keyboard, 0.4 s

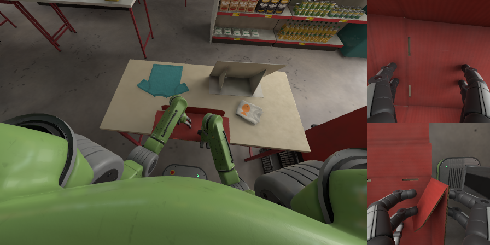R 130 753 234, 0 100 0, -11 0 -99, 42, tips 18 -29 131, 18 30 131, -18 29 130, -18 -29 130. L -29 766 346, 0 100 1, 100 0 -5, 126, tips 19 74 147, 18 -74 147, -18 -73 147, -18 74 146. Base. Camera 781, 0 91 42, 100 0 0

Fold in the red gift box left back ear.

R> a7 w1 x1 L> x10
